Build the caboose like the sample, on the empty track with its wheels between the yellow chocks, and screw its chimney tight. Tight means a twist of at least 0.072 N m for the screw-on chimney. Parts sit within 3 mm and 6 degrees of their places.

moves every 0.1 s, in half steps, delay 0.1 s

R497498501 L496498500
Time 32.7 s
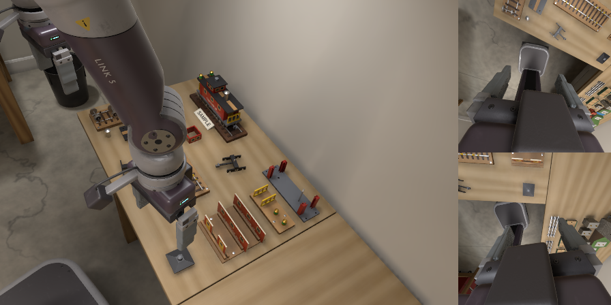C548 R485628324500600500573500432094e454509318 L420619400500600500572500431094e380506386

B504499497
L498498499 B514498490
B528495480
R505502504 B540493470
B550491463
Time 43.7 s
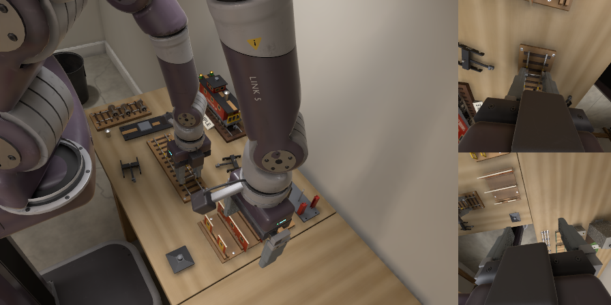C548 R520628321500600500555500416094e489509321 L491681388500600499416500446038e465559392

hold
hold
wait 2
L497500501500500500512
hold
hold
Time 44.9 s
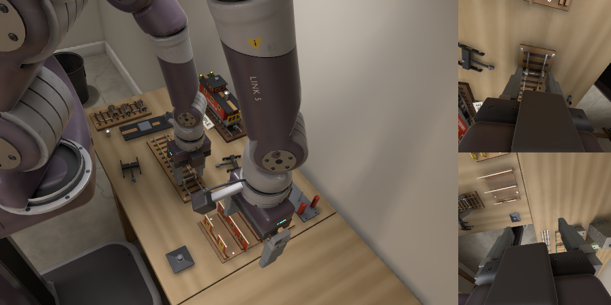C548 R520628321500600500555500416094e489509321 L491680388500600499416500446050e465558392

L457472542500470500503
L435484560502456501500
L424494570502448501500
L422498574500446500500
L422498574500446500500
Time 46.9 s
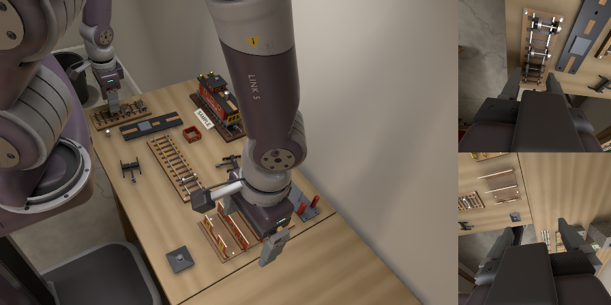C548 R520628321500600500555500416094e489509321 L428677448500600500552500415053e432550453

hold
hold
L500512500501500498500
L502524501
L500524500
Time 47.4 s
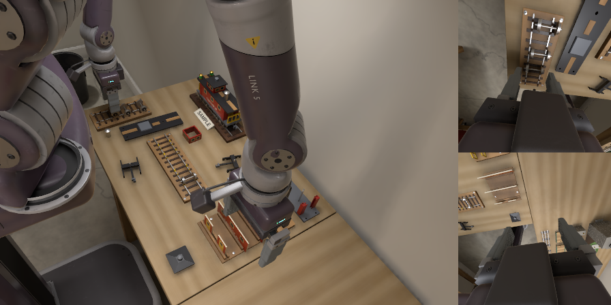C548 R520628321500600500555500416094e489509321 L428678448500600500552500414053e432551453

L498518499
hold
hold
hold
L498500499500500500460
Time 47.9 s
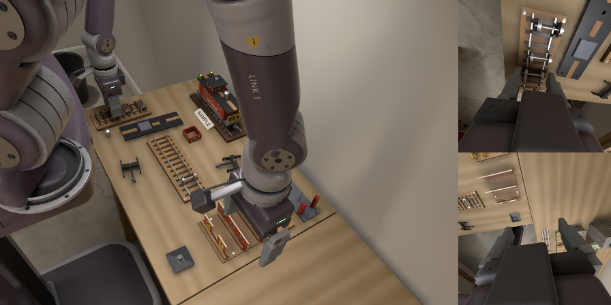C548 R520628321500600500555500416094e489509321 L428682448500600500552500414053e433556454

L498500499500500500460
L500498500500500500460
L500498500501500498490
L498498499501500498490
L498500499500500500490
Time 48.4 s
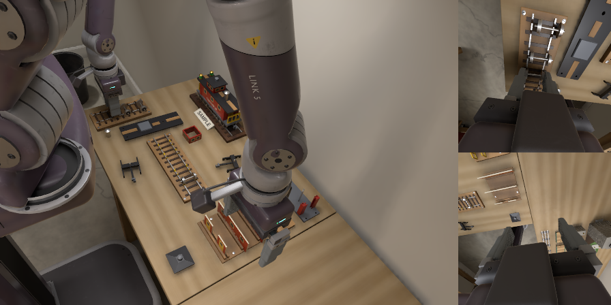C548 R520628321500600500555500416094e489509321 L428682448501600501552500415038e433556454

hold
L498498499
hold
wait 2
L498496499
L498490499
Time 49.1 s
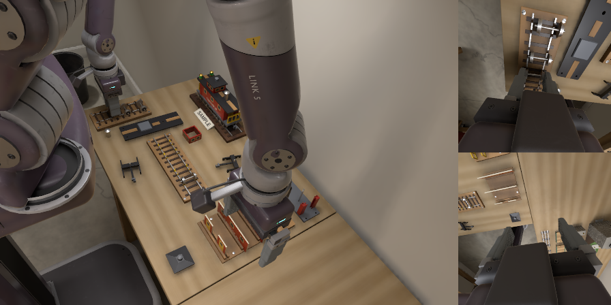C548 R520628321500600500555500416094e489509321 L428682448501600500552500415038e433556454

L498484499
L501480498500502500500
L514468489500512500500
L529460471500524500500
L551470451500542500500
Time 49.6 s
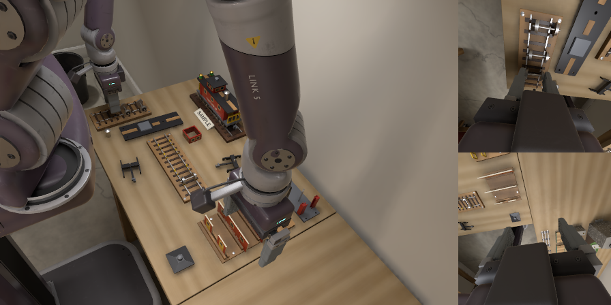C548 R520628321500600500555500416094e489509321 L430677447501600500549500413038e434551452

L570486433500558500500
L581494425498564499500
L582498423498566499500
L581500425498566499500
L583498426496566498500
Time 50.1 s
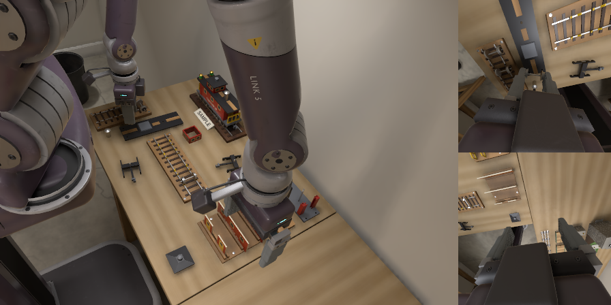C548 R520629321500600500555500416094e489509321 L448673430500600501501501400038e450546430

L583498426496566498500
Re502500501 L582498428499566497500e516506422
Re504500502 L581500425501566498500e512510426
Re504500500 L579500424498566499500e521514435
L575506427498562499500
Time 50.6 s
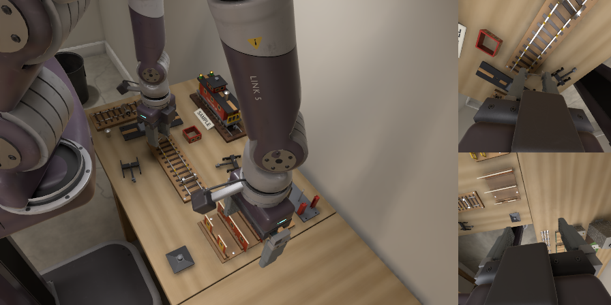C548 R520628321500600500555500416094e489509321 L471672410500600501444501417038e456547408

L569514435498556499500
L546524457498538499500
L520530481498518499500
L504522495
L500506500
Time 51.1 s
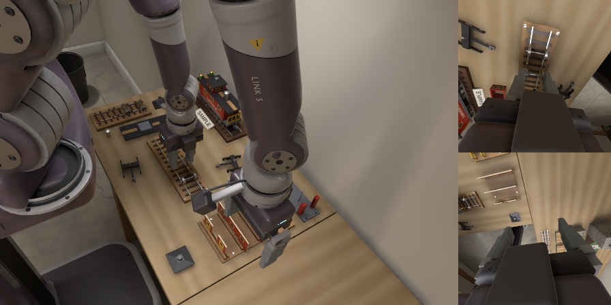C548 R520629321500600500555500416094e489509321 L485677396499600500416499446038e462555398

hold
hold
hold
hold
hold
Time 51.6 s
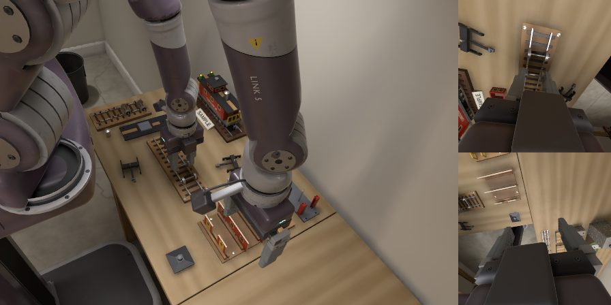C548 R520629321500600500555500416094e489509321 L486678396500600500416500446038e462556398

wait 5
L497502501
L497504501501502498500
L497506501
L497506501
L497506501
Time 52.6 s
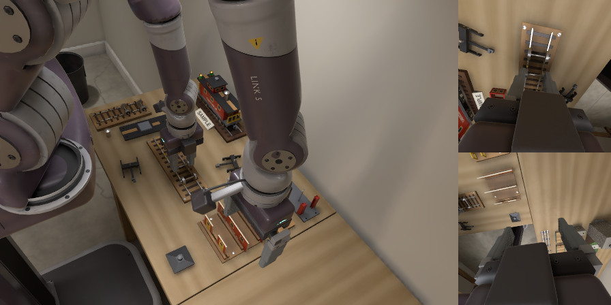C548 R520628321500600500555500416094e489509321 L486679396501600500415500447038e462556398

L500504500
L500504500
L497504501
L496504500
L497498501
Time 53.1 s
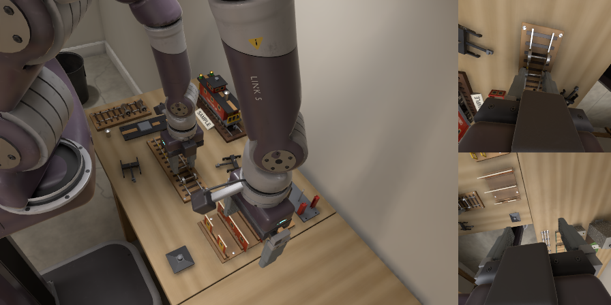C548 R520628321500600500555500416094e489509321 L486681396501600500415501447038e463558398

hold
hold
hold
hold
hold
L496492500
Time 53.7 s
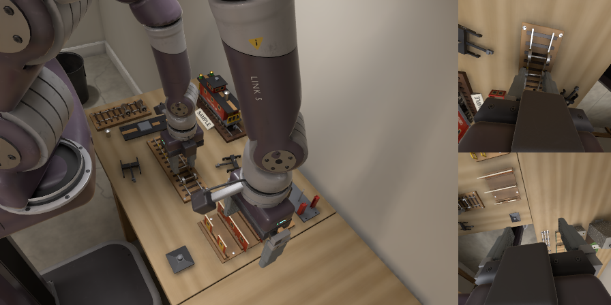C548 R520628321500600500555500416094e489509321 L486681396501600500415501447038e463558398

L496486500
L498488499
hold
hold
L497498501
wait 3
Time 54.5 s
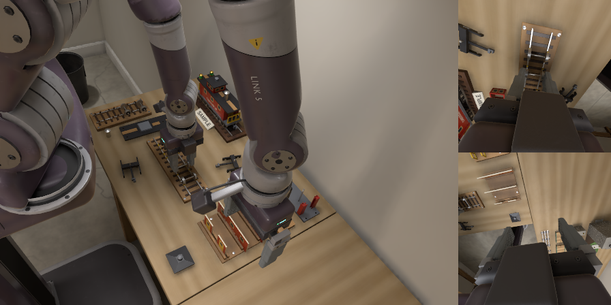C548 R520628321500600500555500416094e489509321 L486679396501600500415501447038e462556398

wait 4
L497500501
L497504501
L499506502
L499504502
L497504501
L497504501
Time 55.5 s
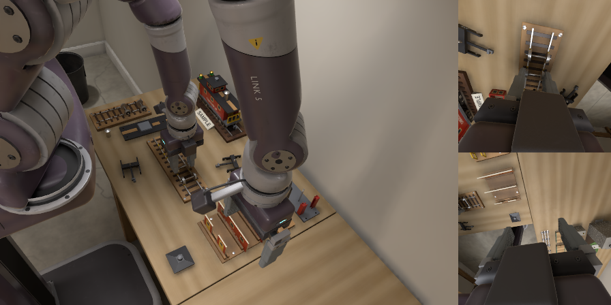C548 R520628321500600500555500416094e489509321 L486680397501600500415501447038e463557398

L498504499
L498504499
L497498501
hold
hold
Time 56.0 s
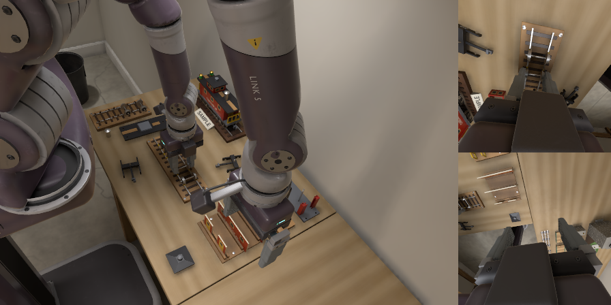C548 R520629321500600500555500416094e489509321 L486681397501600500415501447038e463558398

hold
hold
hold
L498498499500500500512
hold
hold
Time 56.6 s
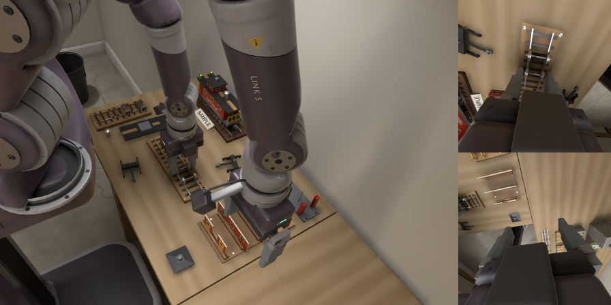C548 R520628321500600500555500416094e489509321 L486681396500600500415500447050e463558398

hold
L497496501
L497488501
L492478507500494500500
L479472521500482500500
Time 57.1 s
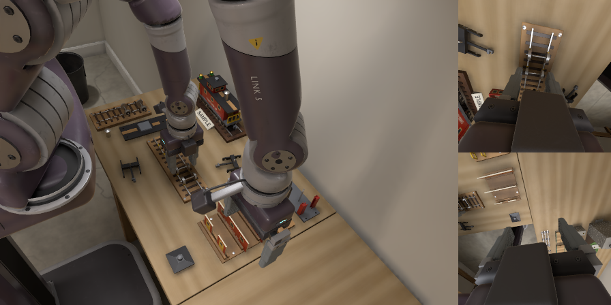C548 R520628321500600500555500416094e489509321 L486679397500600500415500447050e462557398

L464474541500466500503
L446484561500450500500
L433494573500440500500
L429498577500436500500
Re502500501 L429498577500436500500e465494566
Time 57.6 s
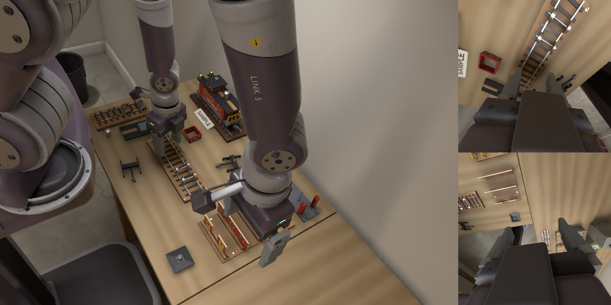C548 R520628321500600500555500416094e489509321 L473675410501600500443500417053e459550407

L429500577500434500500
L427500577500436500500
L426500578500436500500
Re500502500 L426500578500434500500e472498584
L427500577500434500500
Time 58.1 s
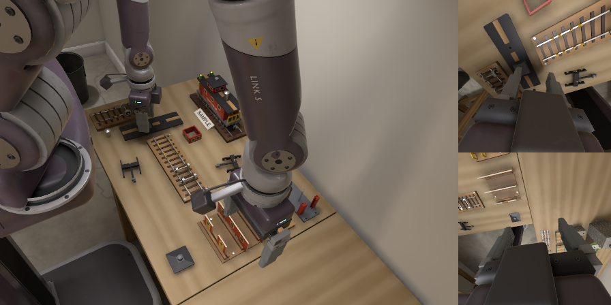C548 R520628321500600500555500416094e490509321 L455675432501600500500500400053e448549425

L431502574500436500500
L434502571502440501500
L445504558502450501500
L461510542502464501500
L478514523500480500500
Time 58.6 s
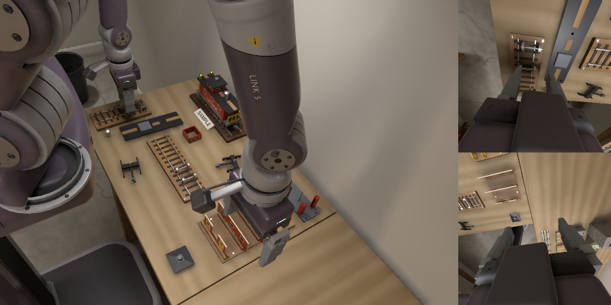C548 R520628321500600500555500416094e489509321 L438676449501600500550500413053e436549445

L491510509
L499502502502498501500
hold
L498498499
hold
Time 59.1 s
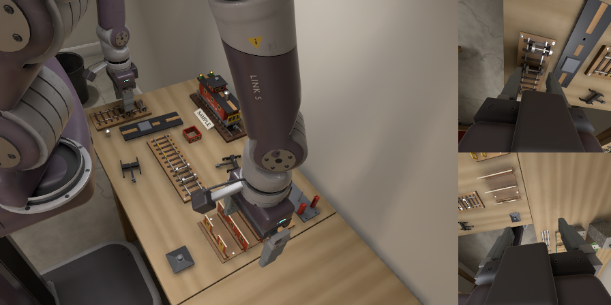C548 R520628321500600500555500416094e489509321 L437678452500600501556501417053e434551448

hold
L498512499500502500500
L496522498500504500500
L496522498
L498516499
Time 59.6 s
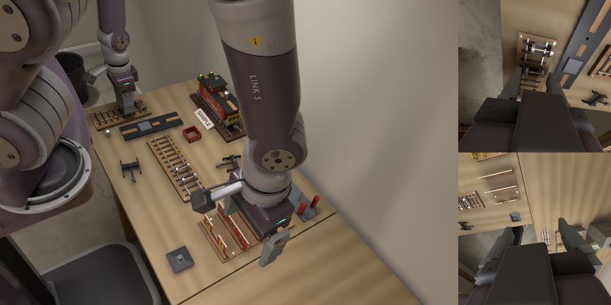C548 R520628321500600500555500416094e489509321 L437681452500600501554501416053e434554448

L498508499
hold
hold
L498498499500502500460
L498500499500502500460
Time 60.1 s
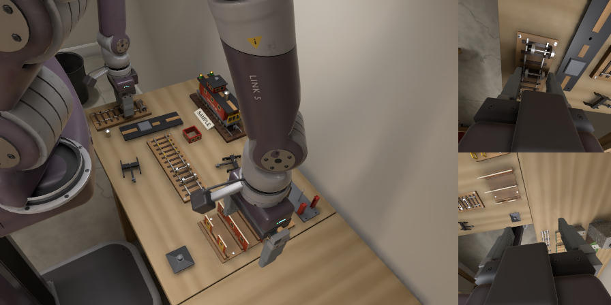C548 R520628321500600500555500416094e489509321 L437683451500600501554501416047e435556449

L498500499500500500462
hold
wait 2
L498496499
L500490500
L500486500
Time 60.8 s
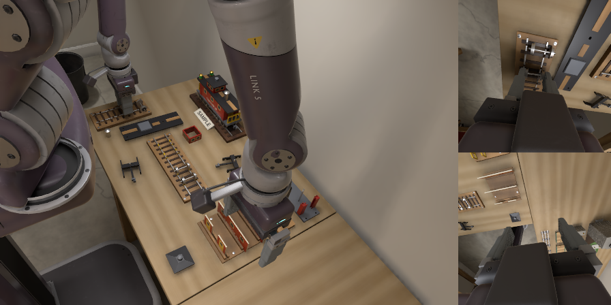C548 R520628321500600500555500416094e489509321 L436682451500600501554501416038e435556449

L500480500
L505466494500492500500
Re499500502 L515456481500480500500e510458478
L536468459500456500500e530470459
L556486440498434499500e545488441
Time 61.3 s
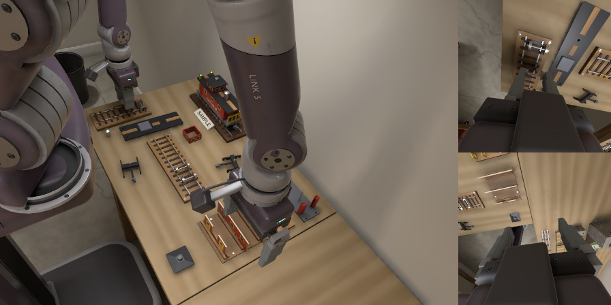C548 R520628321500600500555500416094e489509321 L439675449500600501563501422038e435549446

Re502502501 L565498431498422499500e545500426
L568502430501420498500e542504423
L568502430501420498500e544506428
Re503498499 L570502429499420497500e550506430
Re501500498 L572502430499422497500e553506437
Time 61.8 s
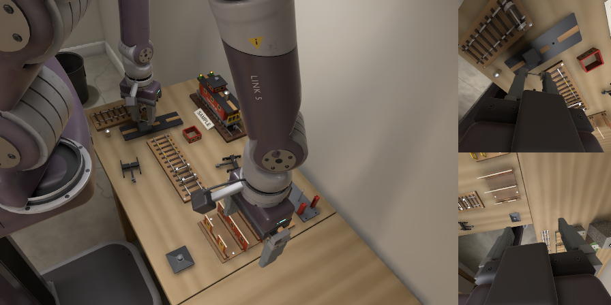C548 R520628321500600500555500416094e490509321 L457674430499600502598501482038e450548428

L569504431499422497500
L568504434499424497500
L558506441498434499500
L542512457498452499500
L525518474499470497500
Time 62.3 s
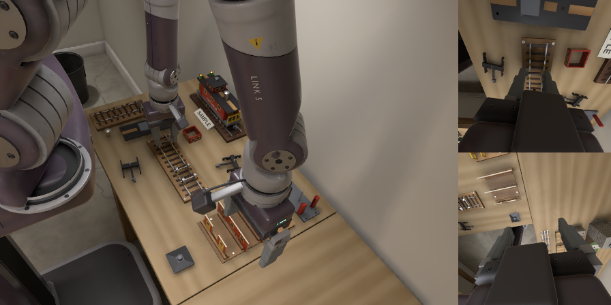C548 R520628321500600500555500416094e490509321 L474676413499600501589501545038e465550412

L511512490501486498500
L503502499
hold
hold
hold
hold
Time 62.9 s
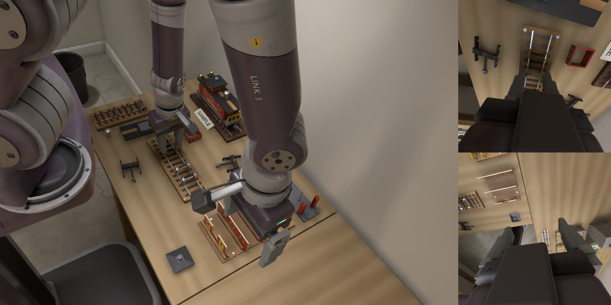C548 R520628321500600500555500416094e490509321 L476678410499600501585500553038e468552409

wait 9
L497500501498500499500
L499504497
L499506497498498499500
L499508497
L498506499499500497500
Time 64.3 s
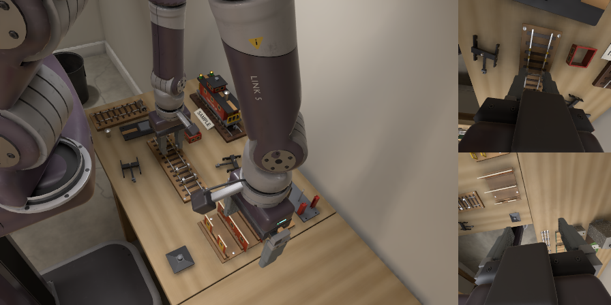C548 R520628321500600500555500416094e490509321 L477679410500600500584500554038e468553409

L498504499
L497504501498500499500
L496504500
L497504501
L497504501
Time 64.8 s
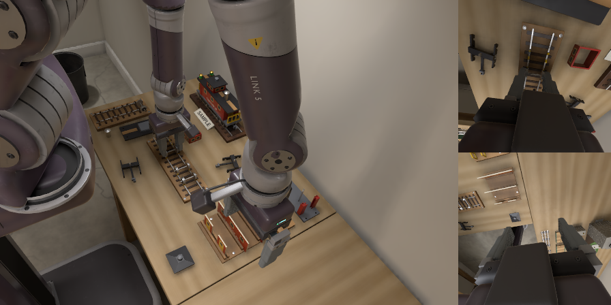C548 R520628321500600500555500416094e490509321 L477681410500600499584500554038e467555409

L497504501
L497498501
hold
hold
hold
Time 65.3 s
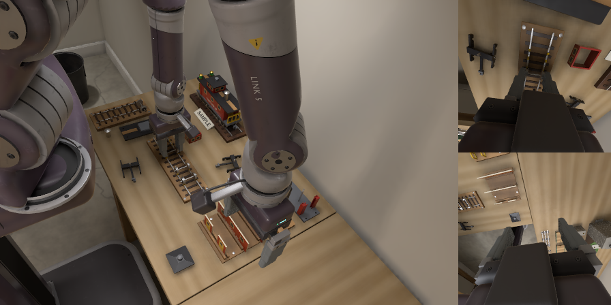C548 R520628321500600500555500416094e490509321 L477681410500600499584500554038e467556409

hold
hold
L496498500500500500512
hold
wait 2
L497496501
